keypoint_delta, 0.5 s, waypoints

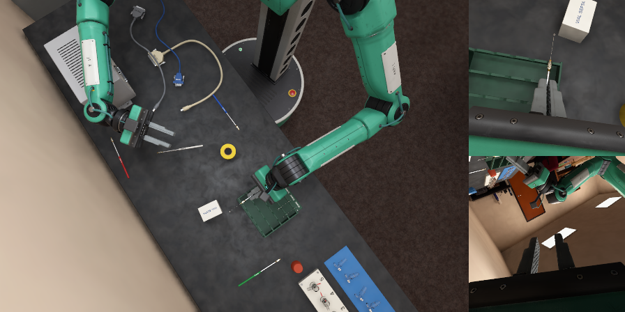R -188 719 162, 93 0 -37, 36 -17 92, 24. L 59 903 5, -49 80 -35, -58 0 82, 3. Camera 951, 0 99 16, 100 0 0

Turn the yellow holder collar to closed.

R500500500500500500500501500 L500501499491500514507499489
